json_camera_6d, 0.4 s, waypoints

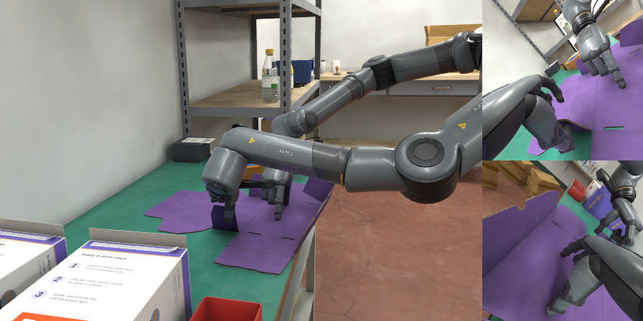R 102 122 1134, 2 97 26, -41 25 -88, 60, tips 14 -5 124, 28 99 125, 6 44 74, -13 41 66. L -33 113 1026, -2 80 60, 13 60 -79, 24, tips 17 -18 108, 26 -74 109, 6 -44 75, -13 -40 67. Base. Camera 1199, -3 -96 -27
{"right": {"position": [0.102, 0.122, 1.134], "rotation": [0.913, 0.093, -0.398, -0.408, 0.245, -0.879], "gripper": 0.060, "thumb": [0.014, -0.005, 0.124], "index": [0.028, 0.099, 0.125], "middle": [0.006, 0.044, 0.074], "ring": [-0.013, 0.041, 0.066]}, "left": {"position": [-0.033, 0.113, 1.026], "rotation": [0.992, -0.061, 0.113, 0.127, 0.601, -0.789], "gripper": 0.024, "thumb": [0.017, -0.018, 0.108], "index": [0.026, -0.074, 0.109], "middle": [0.006, -0.044, 0.075], "ring": [-0.013, -0.040, 0.067]}, "base": [0.000, 0.000, 0.000]}

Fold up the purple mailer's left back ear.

{"right": {"position": [0.106, 0.133, 1.141], "rotation": [0.913, 0.086, -0.400, -0.409, 0.241, -0.880], "gripper": 0.059, "thumb": [0.017, -0.006, 0.124], "index": [0.028, 0.097, 0.125], "middle": [0.006, 0.044, 0.073], "ring": [-0.013, 0.041, 0.066]}, "left": {"position": [-0.018, 0.108, 1.082], "rotation": [0.965, -0.101, 0.242, 0.256, 0.563, -0.786], "gripper": 0.023, "thumb": [0.018, -0.019, 0.107], "index": [0.026, -0.073, 0.109], "middle": [0.006, -0.044, 0.076], "ring": [-0.013, -0.040, 0.067]}, "base": [0.000, 0.000, 0.000]}
